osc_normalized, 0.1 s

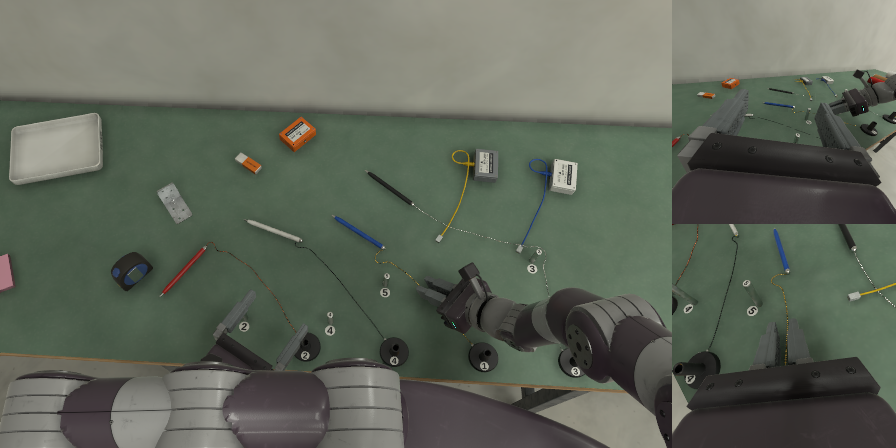R 377 137 879, 30 73 -62, 93 -38 0, 16. L 192 368 1035, 97 -23 -7, -23 -97 -6, 94. Camera -10 176 1922, 40 15 -90, 33 -94 -2

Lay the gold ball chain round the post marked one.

[-0.001, -0.001, -0.024, 0.000, 0.000, 0.000, 0.66, 0.000, 0.000, 0.000, 0.000, 0.000, 0.000, -1.00]
